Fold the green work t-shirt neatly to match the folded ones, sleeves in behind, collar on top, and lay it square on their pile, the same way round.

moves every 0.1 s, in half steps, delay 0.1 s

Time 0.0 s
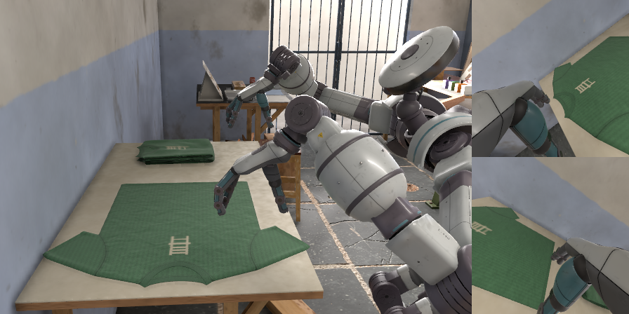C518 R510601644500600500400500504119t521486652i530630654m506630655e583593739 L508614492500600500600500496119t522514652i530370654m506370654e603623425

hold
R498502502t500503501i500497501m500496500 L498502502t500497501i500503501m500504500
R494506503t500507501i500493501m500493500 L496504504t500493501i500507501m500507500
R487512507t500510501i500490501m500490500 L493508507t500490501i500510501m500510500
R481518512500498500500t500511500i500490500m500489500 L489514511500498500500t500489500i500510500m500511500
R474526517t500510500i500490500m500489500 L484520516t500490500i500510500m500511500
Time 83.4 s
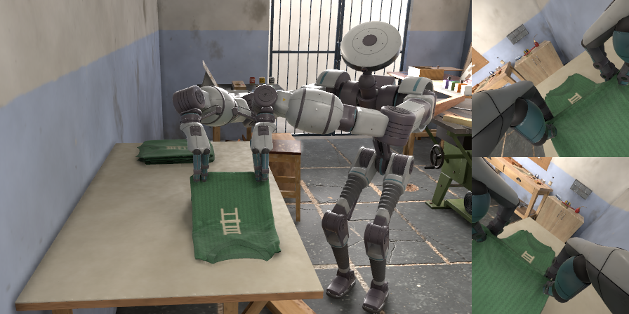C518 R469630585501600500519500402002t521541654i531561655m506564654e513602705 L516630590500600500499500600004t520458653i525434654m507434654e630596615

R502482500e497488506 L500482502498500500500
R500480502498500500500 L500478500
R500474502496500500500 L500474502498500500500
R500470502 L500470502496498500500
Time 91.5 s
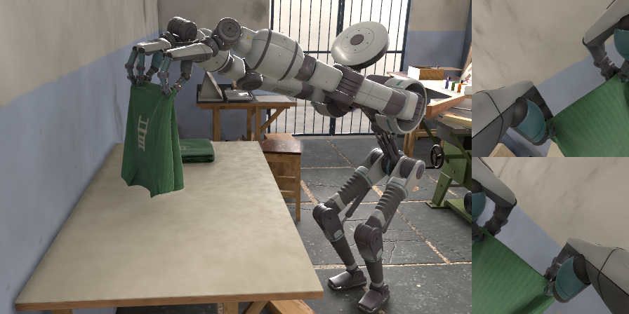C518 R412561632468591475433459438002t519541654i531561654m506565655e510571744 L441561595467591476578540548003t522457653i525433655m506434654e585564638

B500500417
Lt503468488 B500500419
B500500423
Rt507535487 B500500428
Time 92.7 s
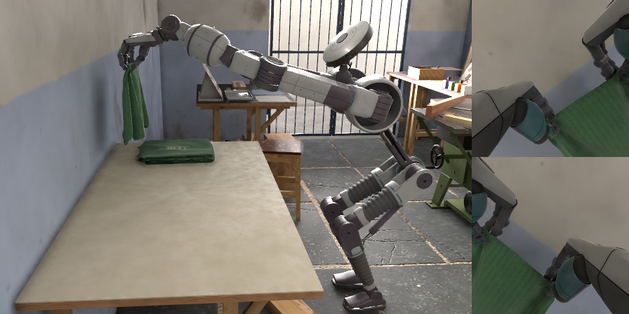C518 R377561777460591494411459480001t517541654i531560654m505566655e518571825 L384561730460591494591540503002t525456653i530431656m506435654e530564696

hold
hold
hold
R500500502
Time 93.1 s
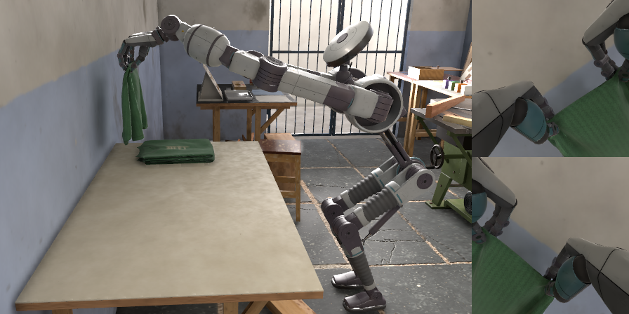C518 R377561776460591495411459480001t517541654i531560654m505566655e518571825 L383561729460591495591540503002t525456653i530431656m506435654e530564695

L500500500
hold
hold
hold
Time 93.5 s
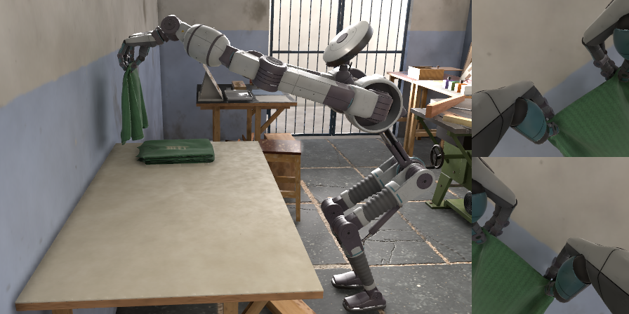C518 R377561776460591494411459480001t517541654i531560654m505566655e518571825 L383561730460591495591540503002t525456653i530431656m506435654e530564696

hold
hold
hold
hold
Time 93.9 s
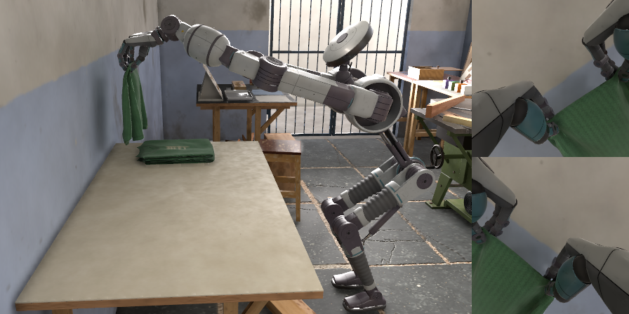C518 R377561776460591495411459480001t517541654i531560654m505566655e518571825 L383561730460591495591540503002t525456653i530431656m506435654e530564696

hold
hold
hold
hold
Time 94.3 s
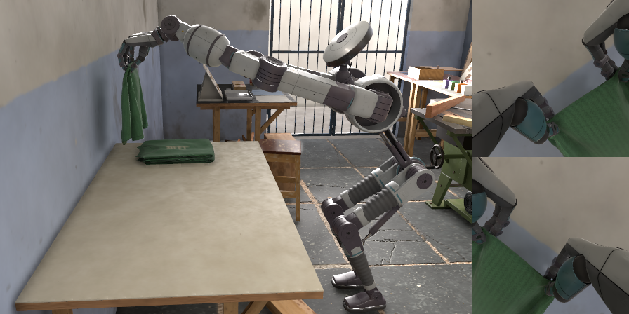C518 R377561776460591495411459480001t517541654i531560654m505566655e518571825 L383561730460591495591540503002t525456653i530431656m506435654e530564696

hold
hold
hold
hold
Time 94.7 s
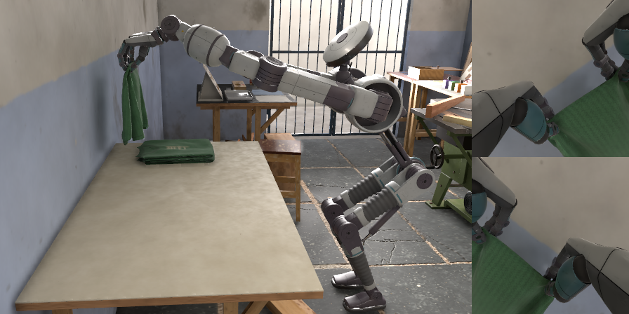C518 R377561776460591495411459480001t517541654i531560654m505566655e518571825 L383561730460591495591540503002t525456653i530431656m506435654e530564696

hold
hold
hold
hold
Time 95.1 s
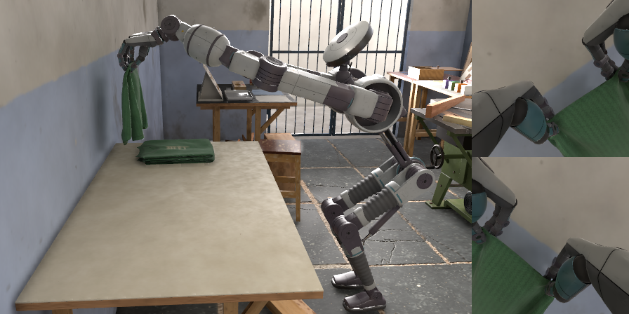C518 R377561776460591495411459480001t517541654i531560654m505566655e518571825 L383561730460591495591540503002t525456653i530431656m506435654e530564696

hold
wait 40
R498502500 L498500500
R496506500 L494504501
R492512499 L490510503
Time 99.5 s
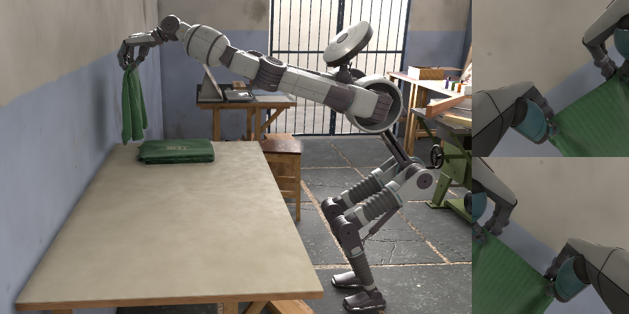C518 R377561776460591495411459480001t517541654i531560654m505566655e518571824 L383561730460591495591540503002t525456653i530431656m506435654e530564697

R486516501 L486518501
R484522502 L484524500500500502500
R484528502500500502500 L484530502
R486534501 L486532503
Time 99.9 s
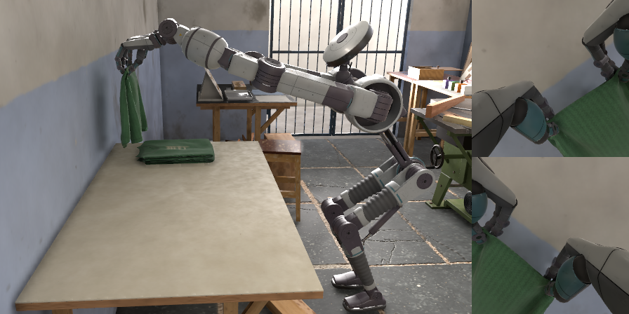C518 R374565777460591494411459480001t517541654i531560654m505566655e518571822 L380565730459591495591541503002t525456653i530431656m506435654e529566699

R488536503500500502500 L490534503500500502500
R494538501500500502500 L494538501
R500538500 L498538498500500502500
R506540501500500502500 L506538501500500504500
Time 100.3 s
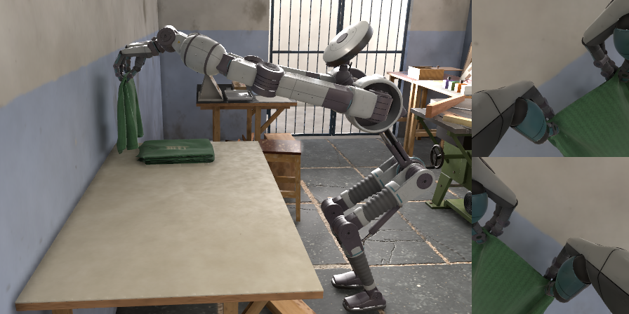C518 R372574777458591495411458480001t517541654i531560654m505566655e516579825 L378574730458591495591542503002t525456653i530431656m506435654e528571697

R512538503500500504500 L512538501
R518534502 L518534502500500502500e507520450
R522528502 L522526504e509510455
R528518503e505526547 L528518503500500502500
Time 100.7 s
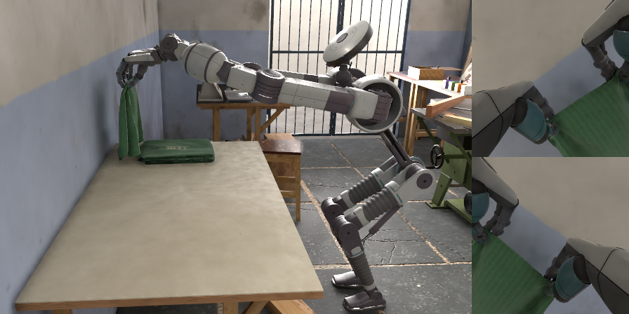C518 R375580777456590495412456480001t517541654i531560654m505566655e516587835 L381581731456590494590544503002t525456653i530431656m506435654e529576686

R534518506500500500500 L534516504
R538506504 L538506504
R544512505500498502500 L544512505500502500500
R542510506 L542510506
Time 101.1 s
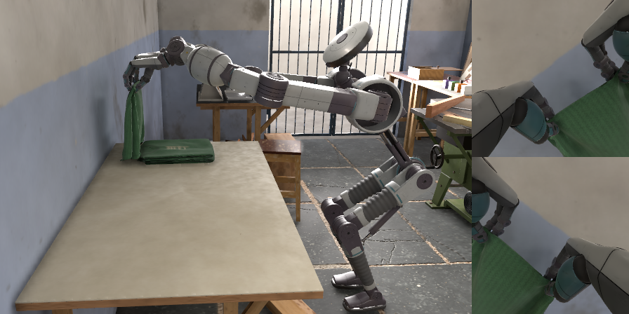C518 R382583778455589495413455480001t517541654i531560654m505566655e517591843 L388583732455589494589545503002t525456653i530431656m506435654e531577678

R540512506498500500500 L540510506500500500500
R538510506498500500500 L538508506
R538510506 L538510504500500500500
R538510506500500500500e512512537 L538510504
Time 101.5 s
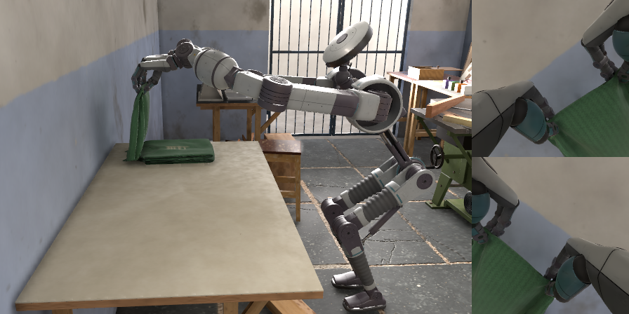C518 R391586779454589494414454480001t517541654i531560654m505566655e519598855 L397586733454589494589546502002t525456653i530431656m506435654e534580668

R540510504 L540512504502500500500
R538512504500500500500 L538510504
R538516504 L536514506500500502500
R534514506500500502500 L534514506
